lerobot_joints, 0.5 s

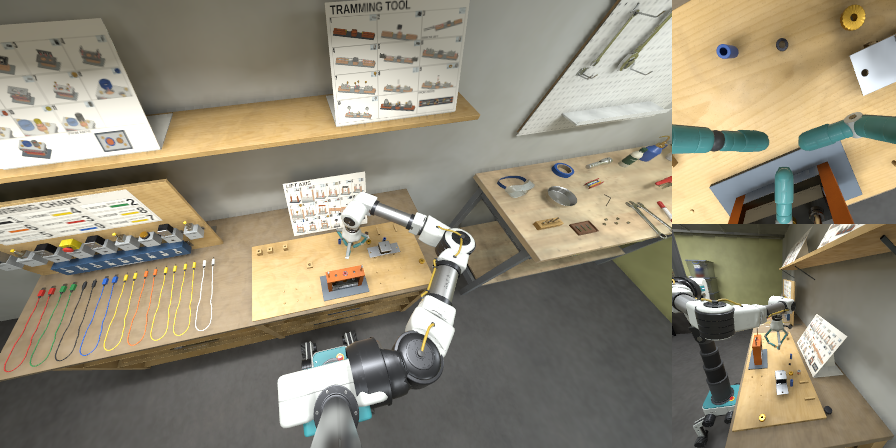R joints 81 49 -85 99 -96 89 15, 499 -185 115, -1 0 -100, -83 -56 1, 27, tips 0 -20 167, 17 10 168, -17 10 167. Torso joints 437. Base. Camera 50 -23 1088, 53 -11 -84, -21 -98 0
{"j1.pos": 80.6, "j2.pos": 49.2, "j3.pos": -85.3, "j4.pos": 98.6, "j5.pos": -96.3, "j6.pos": 88.8, "j7.pos": 15.0, "grip.pos": 15, "thumb_x.pos": 0.0, "thumb_y.pos": -20.1, "thumb_z.pos": 167.4, "index_x.pos": 17.1, "index_y.pos": 9.9, "index_z.pos": 167.6, "middle_x.pos": -17.2, "middle_y.pos": 10.1, "middle_z.pos": 167.2, "t1.pos": 436.7, "forward.pos": 0.0, "left.pos": 0.0, "turn_left.pos": 0.0}

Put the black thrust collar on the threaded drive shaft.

{"j1.pos": 75.5, "j2.pos": 44.7, "j3.pos": -85.8, "j4.pos": 80.7, "j5.pos": -99.6, "j6.pos": 82.2, "j7.pos": 16.7, "grip.pos": 16, "thumb_x.pos": 0.0, "thumb_y.pos": -20.3, "thumb_z.pos": 167.4, "index_x.pos": 16.9, "index_y.pos": 9.7, "index_z.pos": 167.5, "middle_x.pos": -16.7, "middle_y.pos": 9.6, "middle_z.pos": 167.1, "t1.pos": 436.7, "forward.pos": 0.1, "left.pos": -0.2, "turn_left.pos": 0.0}
